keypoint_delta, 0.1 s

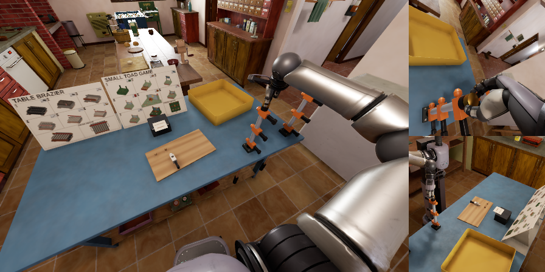R 259 334 479, -1 100 -1, 49 2 87, 23, tips 12 21 104, 20 57 105, 5 57 105, -8 35 48. Base. Head -15 49. Camera 658, 0 75 66, 100 0 0

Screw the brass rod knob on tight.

R499499499498501528507499477t503513497i499493498m500493498r500501499 B500500500
